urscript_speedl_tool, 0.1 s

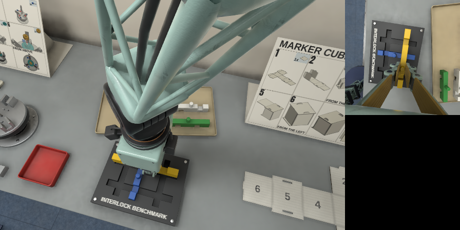R -39 607 180, 0 100 0, 24 0 97, 17. Base. Camera 688, 3 87 49, 100 -3 0

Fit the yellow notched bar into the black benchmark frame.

speedl(in_tool([0.007, 0.002, 0.038, 0.00, 0.00, 0.00]), a=5)
rq_move(255)
set_base([0.000, 0.000, 0.00])
